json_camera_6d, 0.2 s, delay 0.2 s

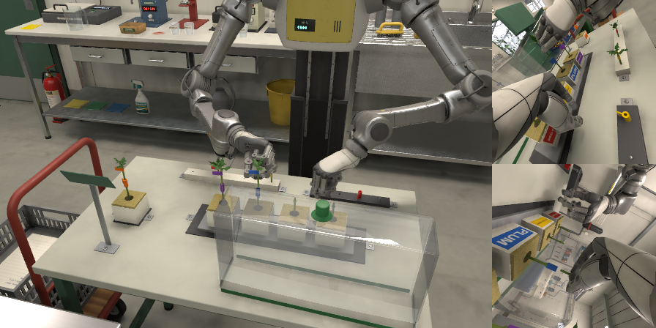R 31 34 1062, -8 70 -71, 99 -2 -14, 0, tips 19 44 122, 20 58 123, 7 49 67, -11 46 61. L 222 85 1170, -7 86 50, 94 -11 32, 7, tips 16 -34 134, 17 -67 136, 7 -47 80, -11 -44 71. Base. Camera 776, -3 -84 -54
{"right": {"position": [0.031, 0.034, 1.062], "rotation": [0.110, 0.716, 0.689, 0.991, -0.022, -0.135], "gripper": 0.000, "thumb": [0.019, 0.044, 0.122], "index": [0.020, 0.058, 0.123], "middle": [0.007, 0.049, 0.067], "ring": [-0.011, 0.046, 0.061]}, "left": {"position": [0.222, 0.085, 1.170], "rotation": [-0.335, -0.497, 0.801, 0.940, -0.112, 0.323], "gripper": 0.007, "thumb": [0.016, -0.034, 0.134], "index": [0.017, -0.067, 0.136], "middle": [0.007, -0.047, 0.080], "ring": [-0.011, -0.044, 0.071]}, "base": [0.000, 0.000, 0.000]}

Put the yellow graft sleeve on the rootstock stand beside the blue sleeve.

{"right": {"position": [0.029, 0.039, 1.065], "rotation": [0.072, 0.690, 0.720, 0.993, 0.016, -0.115], "gripper": 0.000, "thumb": [0.020, 0.052, 0.119], "index": [0.021, 0.052, 0.121], "middle": [0.007, 0.049, 0.067], "ring": [-0.011, 0.046, 0.061]}, "left": {"position": [0.222, 0.080, 1.174], "rotation": [-0.302, -0.504, 0.809, 0.951, -0.096, 0.295], "gripper": 0.007, "thumb": [0.016, -0.034, 0.134], "index": [0.017, -0.067, 0.136], "middle": [0.007, -0.047, 0.080], "ring": [-0.011, -0.044, 0.071]}, "base": [0.000, 0.000, 0.000]}
